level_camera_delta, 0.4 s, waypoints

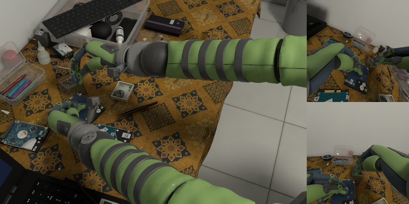R -187 645 593, -58 81 -1, -55 -38 74, 0, tips 14 38 146, 22 47 143, 5 52 144. L -190 695 544, 9 57 82, 100 -4 -9, 0, tips 15 -32 146, 22 -51 144, 0 -33 81. Camera 1453, 0 78 63, 100 0 0

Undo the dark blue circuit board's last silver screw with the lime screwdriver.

R498500496499518501501t502518498i499495498m500484491 L500503499500500500500t496502500i500500500m501500501
